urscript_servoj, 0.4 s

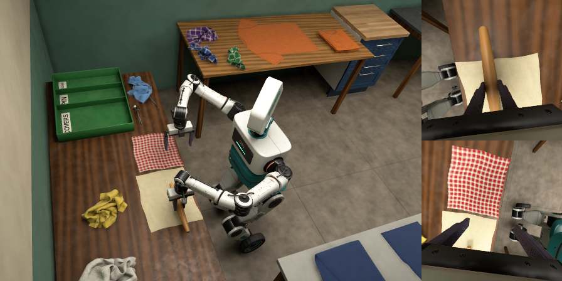R joints 117 45 -97 104 112 -98 -25, 425 -200 176, 0 0 -100, -100 9 0, 128. L joints 100 21 -99 76 100 -87 -41, 535 103 63, 0 0 -100, 100 -8 0, 35. Torso joints 261. Base. Camera 945 895 1606, -37 -56 -74, -89 43 12
servoj([2.0374, 0.7843, -1.6850, 1.8188, 1.9466, -1.7029, -0.4396]) # right
rq_move(0) # right
servoj([1.7398, 0.3647, -1.7214, 1.3226, 1.7445, -1.5249, -0.7071]) # left
rq_move(186) # left
set_torso([0.261])
set_base([0.000, 0.000, 0.0000])

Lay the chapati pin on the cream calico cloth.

servoj([2.0359, 0.7855, -1.6852, 1.8219, 1.9451, -1.7002, -0.4385]) # right
servoj([1.7181, 0.1343, -1.7009, 1.1679, 1.7460, -1.5289, -0.6378]) # left
rq_move(205) # left
set_torso([0.263])
